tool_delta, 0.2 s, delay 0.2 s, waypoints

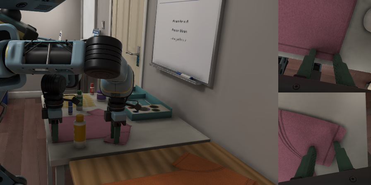R -67 452 941, -1 100 0, 37 1 -93, 35. L -298 448 917, 0 100 -1, 37 -1 -93, 35. Base. Camera 1248, 2 26 96, 100 -7 0

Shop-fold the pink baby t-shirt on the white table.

R500500505501499500500 L500500505501500500500 B500500500
